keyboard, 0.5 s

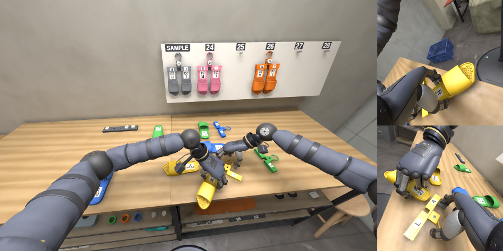R 183 520 337, -10 96 -26, -93 0 37, 60, tips 15 9 124, 24 84 126, 6 84 125, -10 40 66, -21 39 60. L 94 516 254, 3 100 6, -86 0 51, 45, tips 15 -18 124, 24 -78 125, 6 -77 126, -10 -43 56, -22 -41 51. Base. Head -1 40. Camera 541, 0 64 77, 100 0 0

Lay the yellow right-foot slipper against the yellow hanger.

R> a1 f3 s1 L> d8 f6 w10 x12
